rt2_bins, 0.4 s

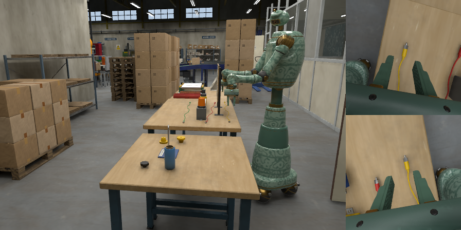R 458 -356 1001, 0 -34 -94, -100 1 0, 35. L 445 426 1002, 0 34 -94, 100 0 0, 35. Base. Camera 609 2496 1406, 14 -96 -23, -99 -14 -1

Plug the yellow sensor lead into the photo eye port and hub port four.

0 128 127 99 128 128 128 173 128 129 99 128 128 128 174 128 128 128
